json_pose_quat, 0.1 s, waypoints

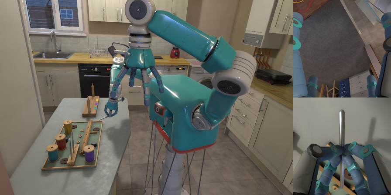R 351 -316 77, 12 -27 -96, 33 92 -22, 3, tips 0 -8 121, 9 0 122, 0 9 122, -9 0 122. L 374 339 504, 0 0 -100, 0 -100 0, 126, tips 0 73 123, 73 0 123, 0 -73 123, -73 0 123. Base. Camera 534 816 703, -34 -86 -39, -94 34 5
{"right": {"position": [0.351, -0.316, 0.077], "rotation": [0.081, 0.156, 0.976, -0.125], "gripper": 0.003, "thumb": [0.000, -0.008, 0.121], "index": [0.009, 0.000, 0.122], "middle": [0.000, 0.009, 0.122], "ring": [-0.009, 0.000, 0.122]}, "left": {"position": [0.374, 0.339, 0.504], "rotation": [0.001, -1.000, 0.000, 0.002], "gripper": 0.126, "thumb": [0.000, 0.073, 0.123], "index": [0.073, 0.000, 0.123], "middle": [0.000, -0.073, 0.123], "ring": [-0.073, 0.000, 0.123]}, "base": [0.000, 0.000, 0.000]}

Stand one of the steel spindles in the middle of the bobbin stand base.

{"right": {"position": [0.351, -0.329, 0.083], "rotation": [0.081, 0.125, 0.976, -0.161], "gripper": 0.000, "thumb": [0.000, 0.006, 0.112], "index": [-0.013, 0.000, 0.106], "middle": [0.000, -0.013, 0.106], "ring": [0.013, 0.000, 0.106]}, "left": {"position": [0.373, 0.339, 0.504], "rotation": [0.000, -1.000, 0.000, 0.000]}}
